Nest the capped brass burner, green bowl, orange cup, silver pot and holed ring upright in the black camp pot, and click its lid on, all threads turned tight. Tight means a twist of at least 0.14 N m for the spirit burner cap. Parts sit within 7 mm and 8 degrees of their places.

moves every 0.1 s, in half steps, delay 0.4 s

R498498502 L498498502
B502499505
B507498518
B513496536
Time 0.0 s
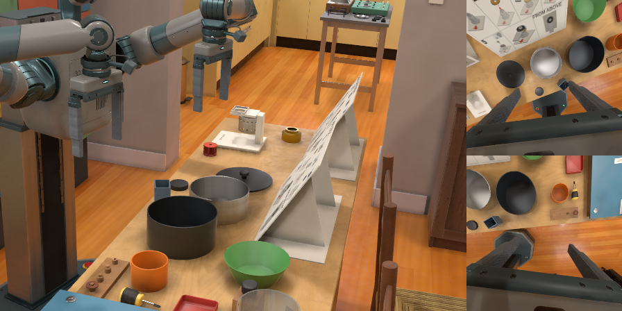C522 R429644602500600500451500413128e347590582 L492637673500600500451500413128e508582756

B519494552
B523493562
B525493567
B524493566
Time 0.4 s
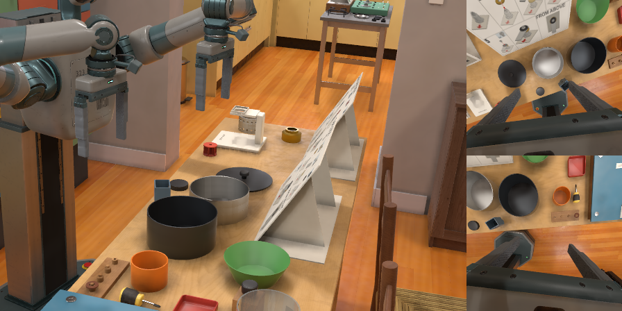C522 R434644602500600500454500411128e351590581 L495636676500600500454500411128e508582758

B521493560
B516495548
B511497531
B505498513
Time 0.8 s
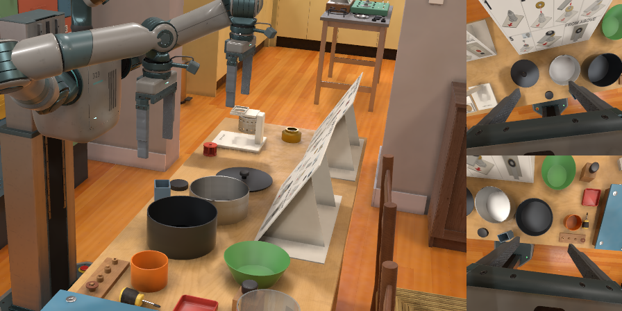C522 R466644609500600500471500404128e385590573 L513637692500600500471500404128e510583774

hold
hold
hold
hold
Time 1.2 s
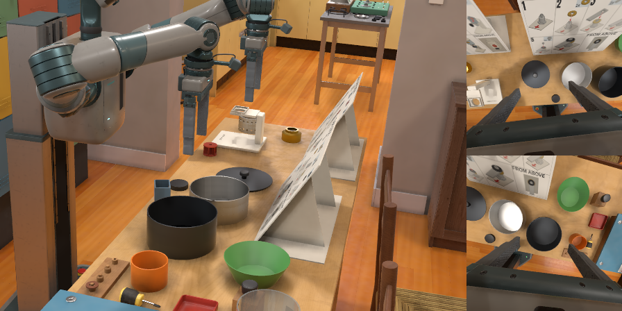C522 R486644617500600500483500402128e413590571 L522637705500600500482500402128e509582788

hold
hold
hold
R498500504500500500488
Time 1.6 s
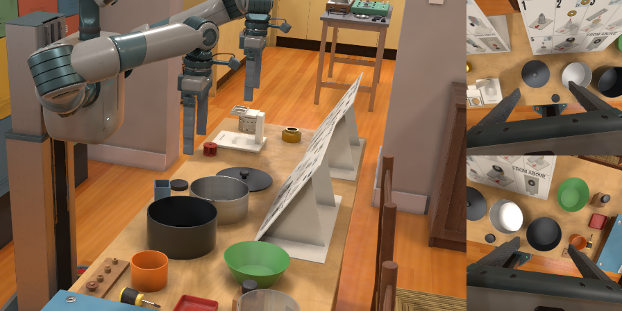C522 R485644616500600500483500402128e414590571 L521637705500600500482500402128e509582788

R506516515500498500500
R515536530500494500467
R528566551500490500500
R539590569500488500477e568502520
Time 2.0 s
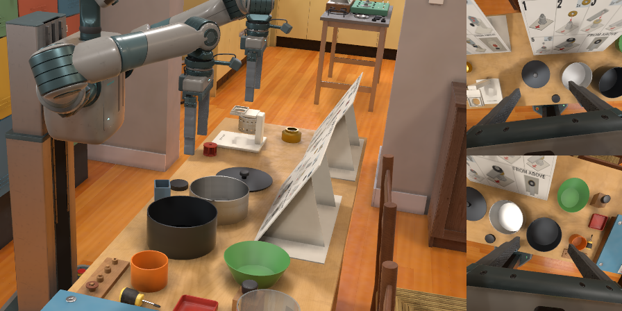C522 R485644616500600500483500402128e414590571 L522637705500600500482500402128e509582788

R543606579500486500500e584504525
R547614584500486498478e591506530
R545616584500484498500e597514533
R545618582500484498484e599522535
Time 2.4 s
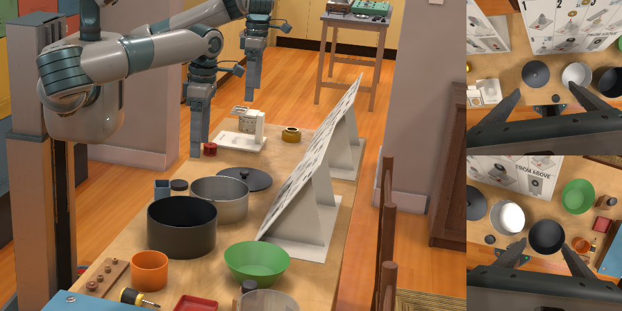C522 R488650621500600500486500401078e418590572 L522637705500600500482500402128e509582788

R540618573500486498500e596530537
R535612564502488498500e587534534
R523582545
hold
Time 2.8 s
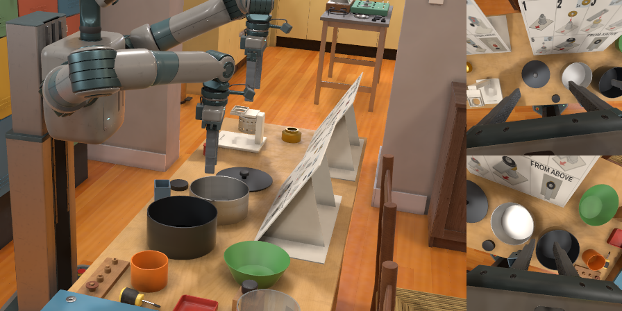C522 R496669633499600500494499400034e432591576 L522637705500600500482500402128e509582788

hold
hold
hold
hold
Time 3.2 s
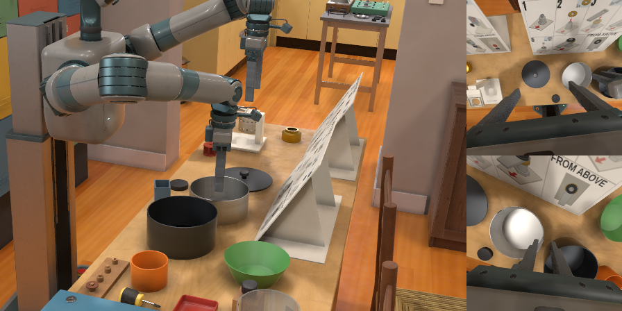C522 R501685642499600500500500400032e446595581 L522637705500600500482500402128e509582788

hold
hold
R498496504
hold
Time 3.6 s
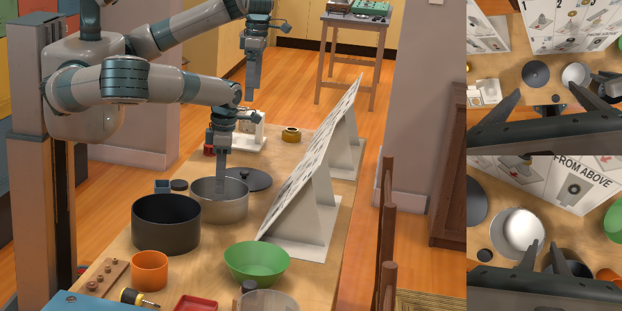C522 R502686643500600500500500400032e447596582 L522637705500600500482500402128e509582788

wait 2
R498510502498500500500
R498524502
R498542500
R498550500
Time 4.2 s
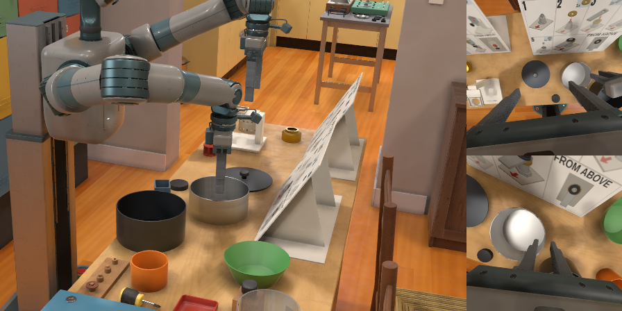C522 R502686643500600500500500400032e447596582 L522637705500600500482500402128e509582788

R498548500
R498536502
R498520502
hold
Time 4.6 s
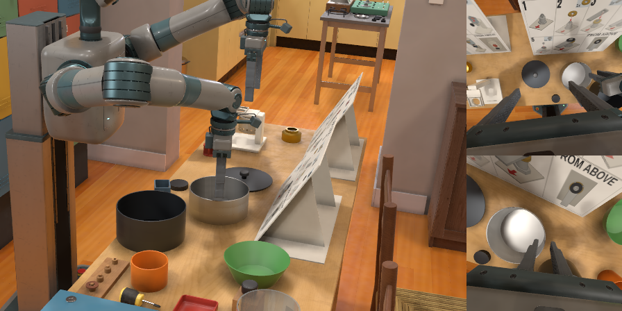C522 R502690643500600500500500400032e448597582 L522637705500600500482500402128e509582788

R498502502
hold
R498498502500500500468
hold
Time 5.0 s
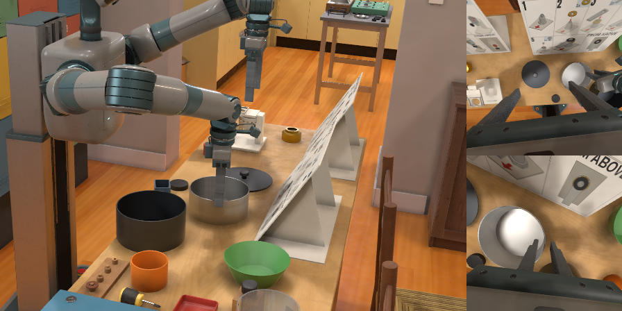C522 R502696643500600500500500400032e449601582 L522637705500600500482500402128e509582788

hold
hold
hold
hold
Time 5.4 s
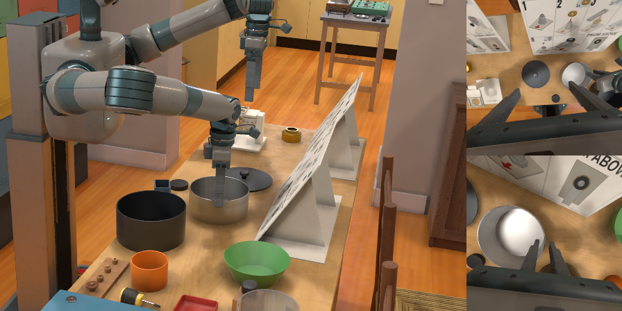C522 R501697643500600500500500400011e449601581 L522637705500600500482500402128e509582788

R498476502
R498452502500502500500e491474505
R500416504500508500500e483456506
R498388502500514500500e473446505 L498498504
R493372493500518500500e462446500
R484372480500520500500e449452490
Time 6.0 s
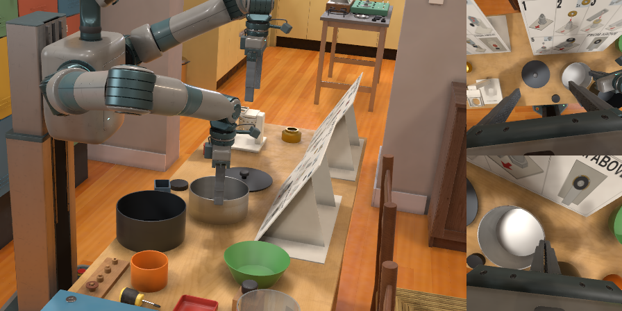C522 R501695643500600499500499400003e449601581 L522637705500600500482500402128e509582788

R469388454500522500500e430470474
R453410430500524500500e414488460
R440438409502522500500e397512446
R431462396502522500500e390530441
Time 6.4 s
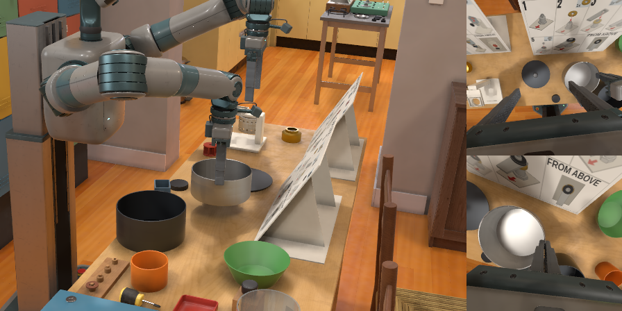C522 R501679642500600499493499400003e445593582 L522637705500600500482500402128e509582788

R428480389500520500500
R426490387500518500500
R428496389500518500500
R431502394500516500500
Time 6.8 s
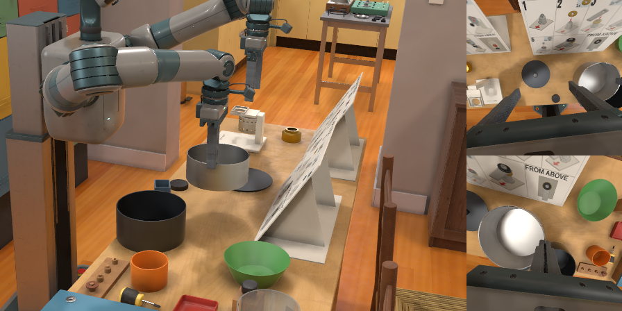C522 R494665631500600500481500402003e432590577 L522637705500600500482500402128e509582788

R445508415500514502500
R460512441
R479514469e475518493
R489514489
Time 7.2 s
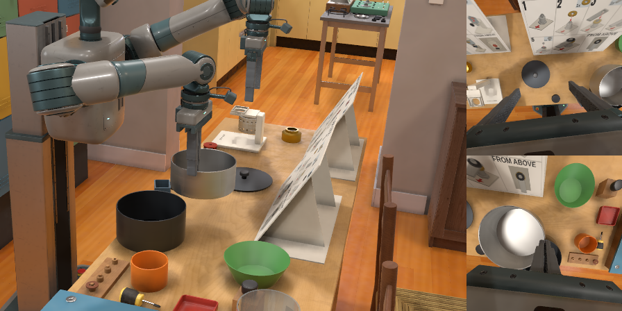C522 R483663613501600500471500404003e413599567 L522637705500600500482500402128e509582788

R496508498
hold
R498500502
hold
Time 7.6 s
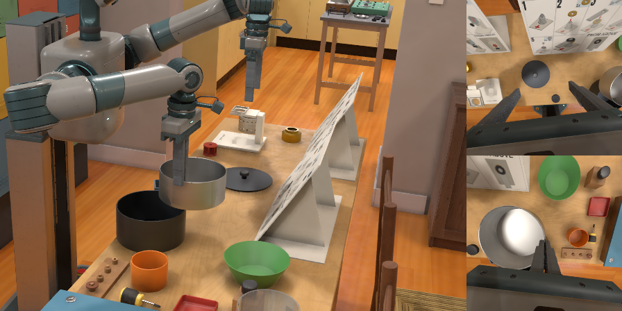C522 R477666603500600500466500406003e403607563 L522637705500600500482500402128e509582788

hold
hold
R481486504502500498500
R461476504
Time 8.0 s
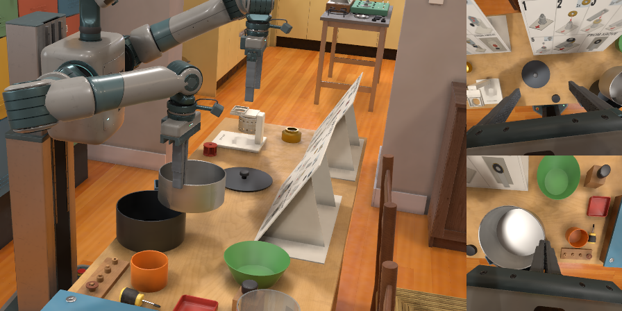C522 R477667603500600500466499406003e402607563 L522637705500600500482500402128e509583788

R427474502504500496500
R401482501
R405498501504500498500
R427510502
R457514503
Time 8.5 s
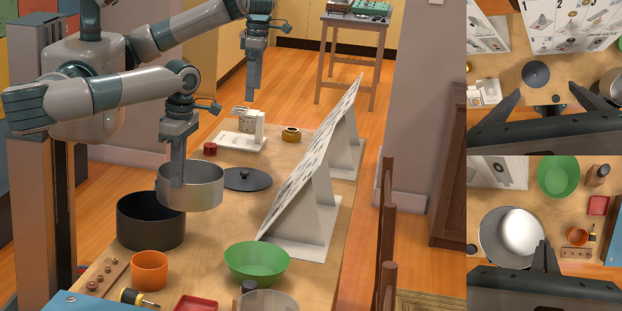C522 R475666603500600500466500406003e400608563 L522637705500600500482500402128e509583788

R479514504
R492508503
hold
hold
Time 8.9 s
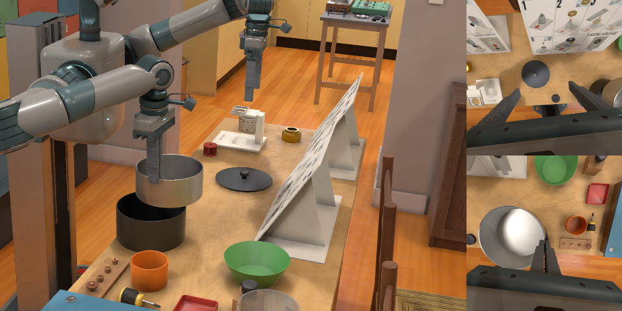C522 R461665603502600502466502406003e389619561 L522637705500600500482500402128e509583788

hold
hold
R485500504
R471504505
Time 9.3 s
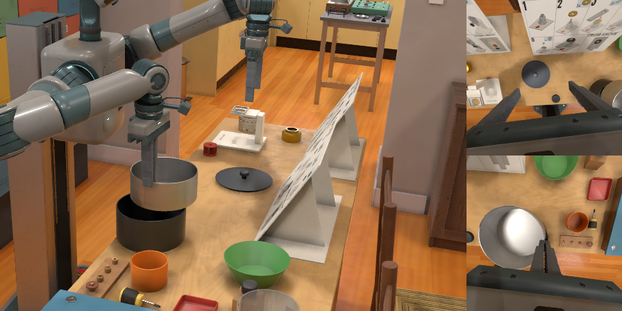C522 R459667603501600502466502406003e387621561 L522637705500600500482500402128e509583788

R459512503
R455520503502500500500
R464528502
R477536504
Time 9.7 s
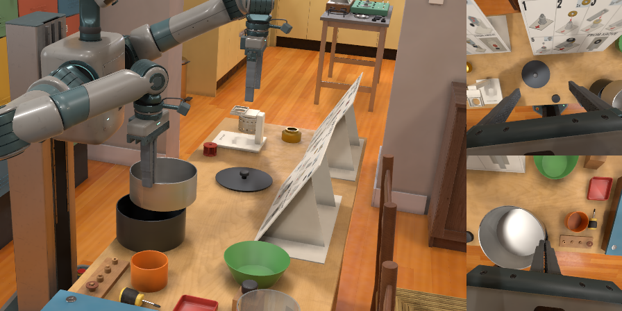C522 R458667603501600502466502406003e387622561 L522637705500600500482500402128e509583788

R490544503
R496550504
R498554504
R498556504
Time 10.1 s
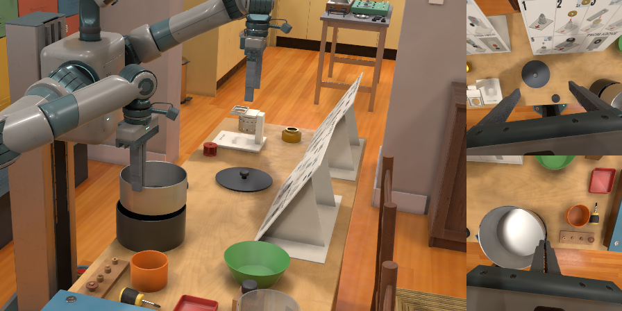C522 R452671603501600502466502406003e382628561 L522637705500600500482500402128e509583788

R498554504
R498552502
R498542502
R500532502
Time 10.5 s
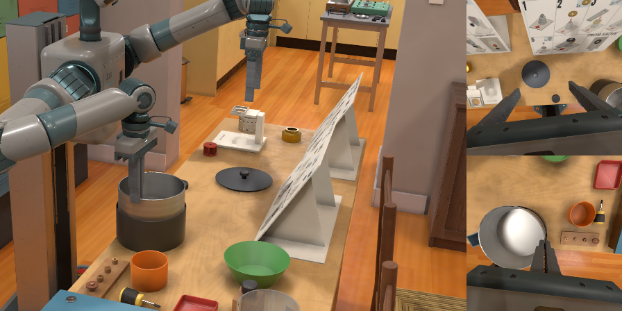C522 R451679603501600502466502406003e379632561 L522637705500600500482500402128e509583788

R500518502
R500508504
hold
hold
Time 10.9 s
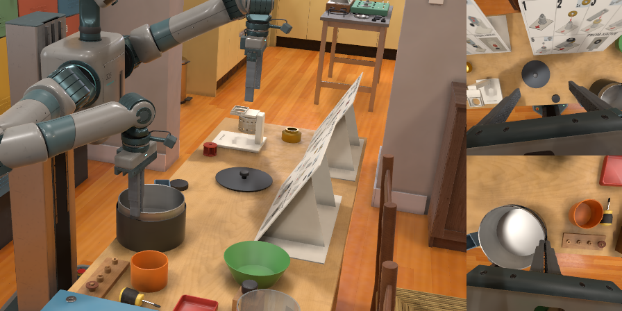C522 R451688603501600502466502406003e377634561 L522637705500600500482500402128e509583788

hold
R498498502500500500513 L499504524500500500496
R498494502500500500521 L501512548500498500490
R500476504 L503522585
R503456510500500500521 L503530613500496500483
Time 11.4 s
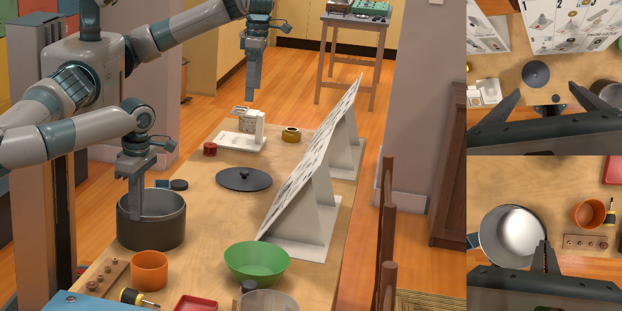C522 R451690603501600502466502406003e377635561 L522637705500600500482500402128e509583788

R517440528 L503534631500494500500e492528622
R535434548498500500515 L504536639500494500491e485530629
R554446573 L504536639500494500500e478530628
R568464590498500500514 L504536639500496500493
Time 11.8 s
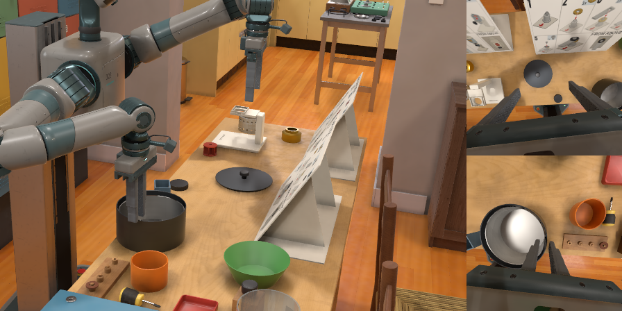C522 R451689603501600502466502406024e377635561 L522639710500600500483500401128e509584794

R575482601 L504538639500496500500
R579490603500500500512 L504538639500496502493
R579494603500500500500 L502538641502494502500e457544618
R574496597 L503536639502494500493e449542613
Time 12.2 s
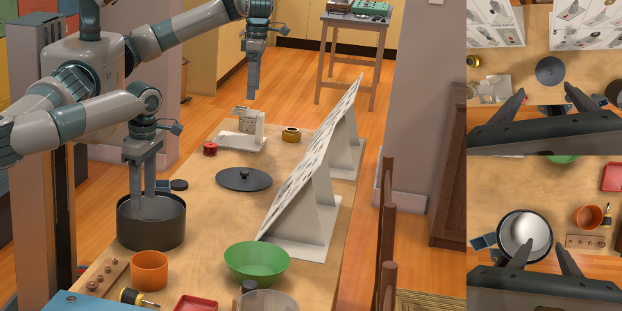C522 R456680609501600502466502406060e386625561 L523644731500600500486500401104e508589814

R551498570500500500500 L503536639502494500500e443542610
R528500541 L503536639500496500494e440550606
L503536639500496500500e434550603
L503536639502494500493e431550597
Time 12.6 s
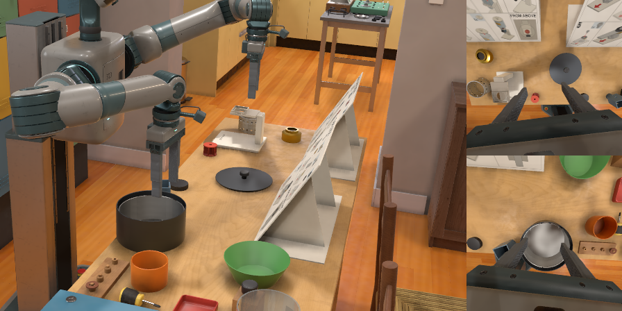C522 R468678624500600500466500406086e408608564 L525651753500600499488499401090e502596834

L503538639502494500500e430548587
L505538637502494500493e426550584
L505538637e425546576
L504538639500496500493
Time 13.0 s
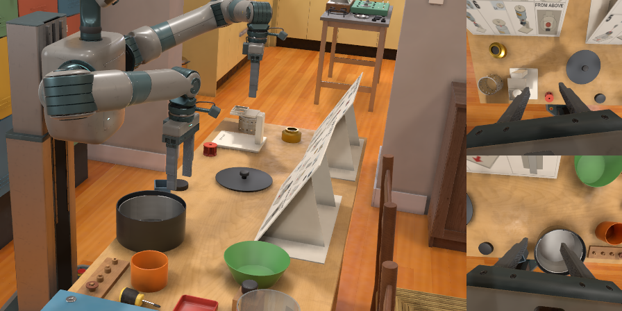C522 R475678633500600500466500406086e420602568 L526657775500600499491499400077e492603853

L504538639502494500500
L505538637502494500494
L505542635502494498500
L503548633500496498494
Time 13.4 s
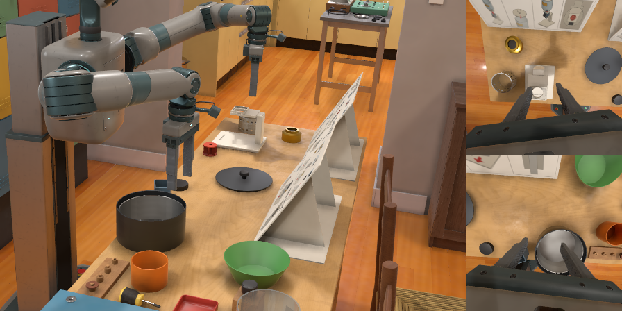C522 R475678633500600500466500406086e420602568 L527663797500600499494499400063e480611867

L502560627500496498500
L503574617502496500500
L502590593502496500500
L501596566
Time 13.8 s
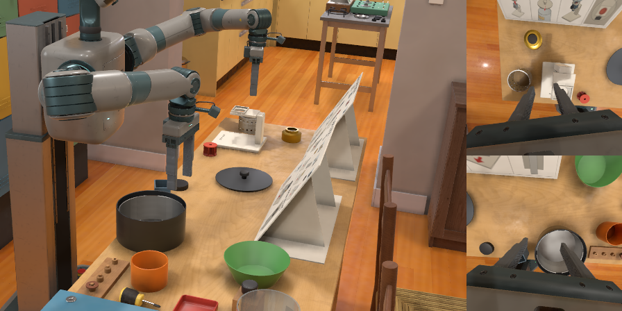C522 R475678633500600500466500406086e420602568 L528669819499600499497499400050e468618877

L500574538
L498542518502500498497
hold
hold
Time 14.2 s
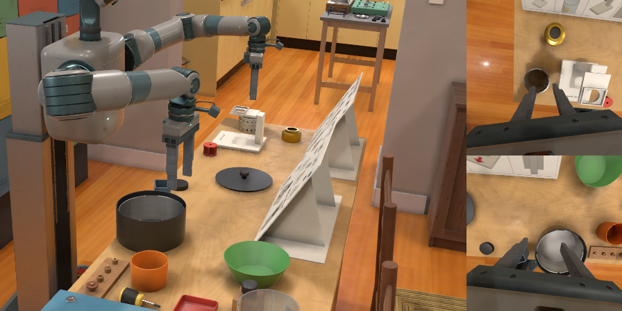C522 R475678633500600500466500406086e420602568 L529680838499600499499499400044e458625883

L498498500
hold
hold
hold
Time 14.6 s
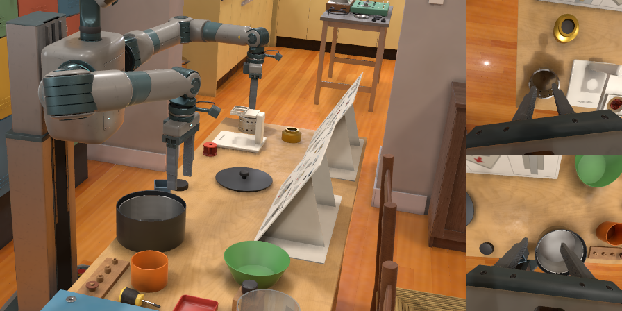C522 R475678633500600500466500406086e420602568 L529690843500600500499500400041e455628884

hold
hold
R496498498 L496496500
R496498496 L496494498
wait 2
R498500498
L498498500
hold
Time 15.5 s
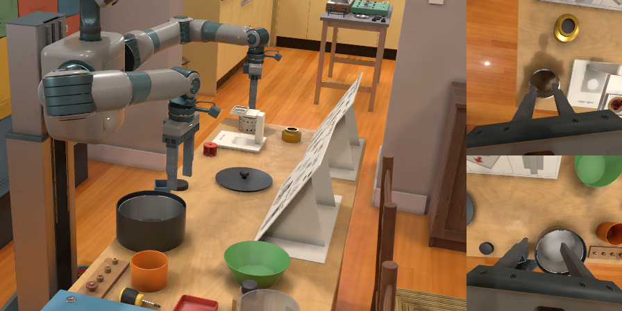C522 R475678633500600500466500406086e420602568 L529690843500600500499500400041e455628884

L498500500
L498514500
L500530500500498500500
L500552500e502504498
L500564500e502502498
L498562500e502504500
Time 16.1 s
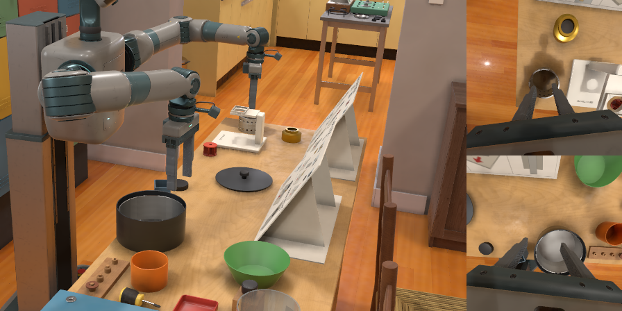C522 R475678633500600500466500406086e420602568 L529690843500600500499500400041e455628884

L498548498
L498528498
L498514498498500498528
L498504500498498498500
